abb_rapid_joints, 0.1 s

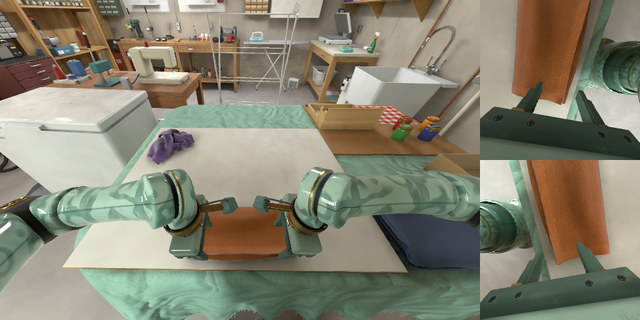R joints 84 40 -83 138 106 -108 40, 355 -102 888, 11 15 -98, 99 1 11, 63. L joints 72 33 -71 136 113 -128 50, 353 85 887, 11 -12 -99, -99 0 -11, 65. Torso joints 258. Base. Head 0 42. Camera 184 0 1299, 74 0 -67, 0 -100 0
T_ROB_R: MoveAbsJ [84.2,40.1,-83.1,138.1,105.8,-108.0,39.6], vmax, fine, tool0;
T_ROB_R: g_MoveTo 62.8;
T_ROB_L: MoveAbsJ [72.0,32.7,-71.4,136.2,112.6,-128.0,50.2], vmax, fine, tool0;
T_ROB_L: g_MoveTo 64.6;
Set_torso [258.0];
Set_base [0.0,0.0,0.0];
Set_head [-0.1,41.9];

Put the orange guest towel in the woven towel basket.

T_ROB_R: MoveAbsJ [83.1,38.5,-84.8,136.9,103.2,-108.6,40.4], vmax, fine, tool0;
T_ROB_R: g_MoveTo 64.9;
T_ROB_L: MoveAbsJ [72.7,30.4,-74.8,134.0,111.6,-129.2,52.3], vmax, fine, tool0;
T_ROB_L: g_MoveTo 64.8;
